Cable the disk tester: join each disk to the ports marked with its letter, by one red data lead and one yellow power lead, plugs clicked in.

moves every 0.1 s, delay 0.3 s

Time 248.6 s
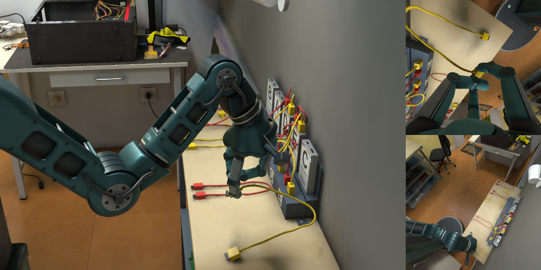C528 R516633456493600504400493497021t500522625i516509652m486508650e457616430

R494458512504504482500
R493460514505504482500
R493461516505503482500
R492463519504502482500
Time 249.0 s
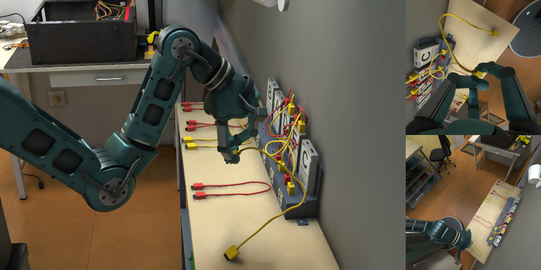C528 R515614459520598508402520501021t500522624i516509652m486508650e454616435

R491465523504501482500
R490470528502500481500
R489475532500499481500
R488483535497499481500
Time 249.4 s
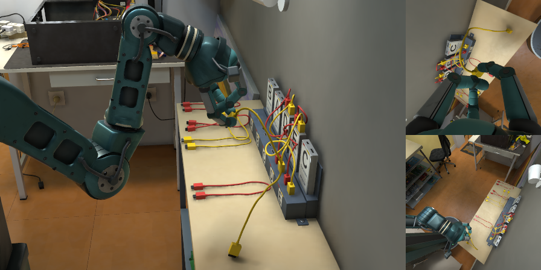C528 R512598466546588512411545507021t500522625i516509652m486508650e450615443

R489489535496499481500
R490495532494498482500
R491497526493498483500
R493498517493499485500
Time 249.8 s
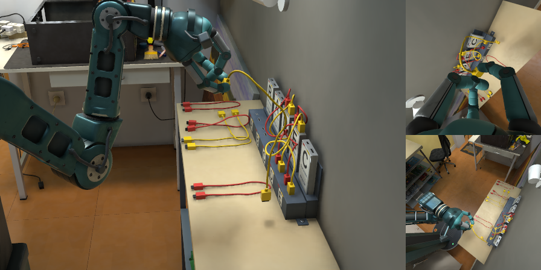C528 R509586479568572513427568507021t500522624i516509652m486508650e440616450

R496498510495499488500
hold
R500500501499500498500
hold
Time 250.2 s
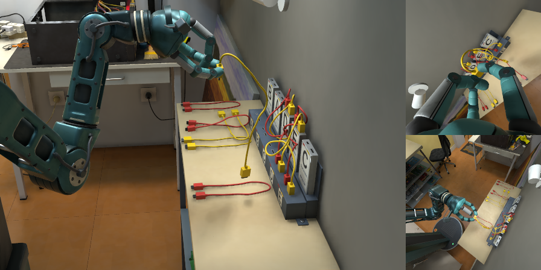C528 R505584490583555508445584498021t500522625i516509652m486508650e430620450

hold
hold
hold
hold
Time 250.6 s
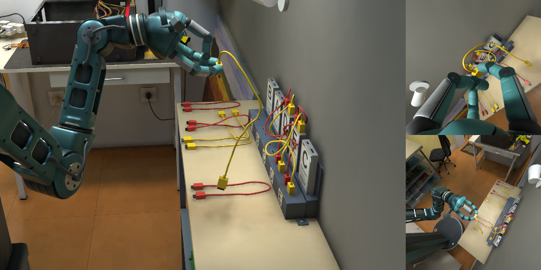C528 R505583491586550507450587495021t500522624i516509652m486508650e429621449

hold
hold
hold
hold
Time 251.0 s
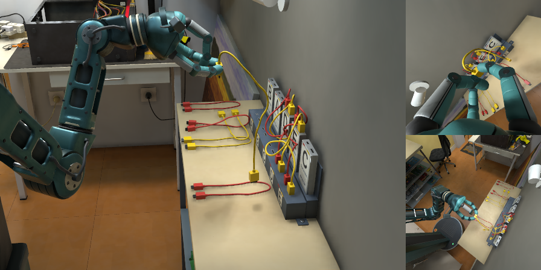C528 R505583491586550507450587495021t500522624i516509652m486508650e429621449

hold
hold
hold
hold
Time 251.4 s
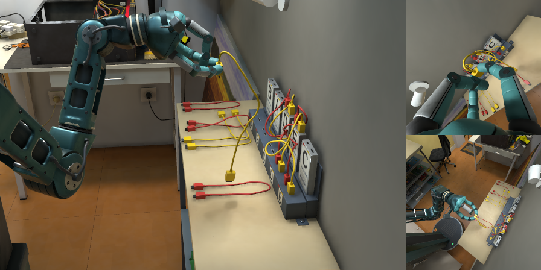C528 R505583491586550507450587495021t500522625i516509652m486508650e429621449

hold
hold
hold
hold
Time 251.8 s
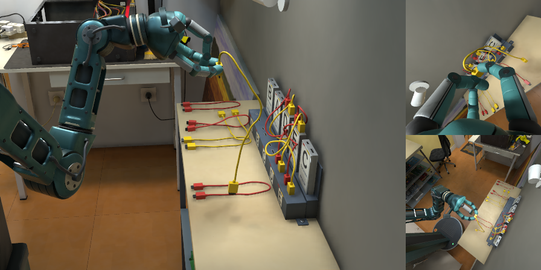C528 R505583491586550507450587495021t500522624i516509652m486508650e429621449

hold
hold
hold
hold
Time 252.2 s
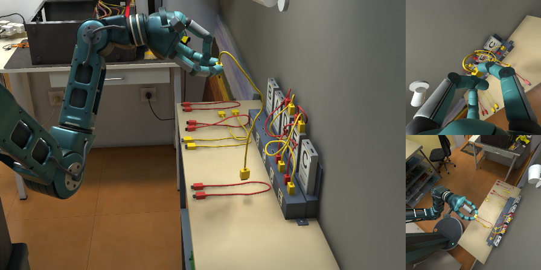C528 R505583491586550507450587495021t500522625i516509652m486508650e429621449

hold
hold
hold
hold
